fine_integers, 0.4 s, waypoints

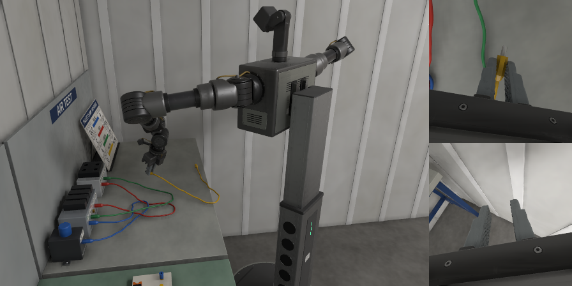R 392 -531 1168, 76 -5 -64, -7 -100 0, 28. L 487 377 990, 39 4 -92, 12 -99 0, 13. Base. Camera -650 1263 1710, 59 -71 -38, -77 -64 0
39167,-53084,116807,28221,-948,13142,2824,48661,37712,98980,-30509,-1770,-6285,1324,0,0,0

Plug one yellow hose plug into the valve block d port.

39181,-53149,116737,28221,-955,13136,2824,47369,52752,98071,-28883,-7342,-5904,0,-3,-1,-2
